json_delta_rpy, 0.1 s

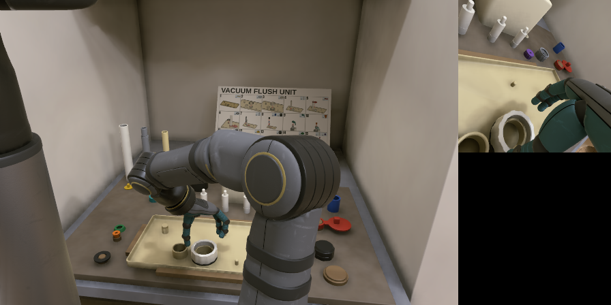R 365 130 77, 0 0 -100, 58 -81 0, 65, tips 12 0 104, 18 78 105, 4 78 105. Base. Camera -223 -5 541, 91 12 -40, 13 -99 0

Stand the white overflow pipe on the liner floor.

{}
